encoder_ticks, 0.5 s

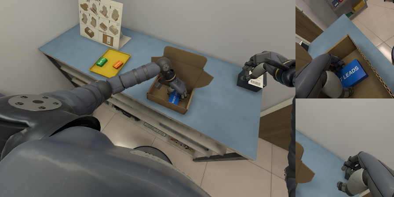R joints 41 33 -24 126 29 -95 43, 548 -173 1080, 28 14 -95, 96 0 28, 30, tips 15 24 125, 21 69 125, 4 70 126, -12 70 122, -28 72 109. L joints 39 23 -49 87 71 -73 -49, 497 37 819, 0 0 -100, 0 100 0, 50, tips 15 -15 124, 21 -80 125, 4 -79 125, -13 -79 122, -27 -76 109. Torso joints 715. Base. Head 26 60. Camera 110 29 1410, 45 22 -87, 44 -90 0
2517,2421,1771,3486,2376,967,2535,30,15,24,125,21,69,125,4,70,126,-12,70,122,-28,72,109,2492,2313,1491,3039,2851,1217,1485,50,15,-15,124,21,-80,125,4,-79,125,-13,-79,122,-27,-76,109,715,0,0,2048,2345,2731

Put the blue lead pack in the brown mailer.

2518,2421,1771,3486,2375,966,2535,30,15,24,124,21,69,125,4,69,125,-12,71,122,-28,72,109,2531,2339,1518,3115,2875,1155,1561,58,15,-9,124,21,-84,125,4,-84,125,-13,-84,122,-27,-81,109,715,0,0,2048,2345,2730
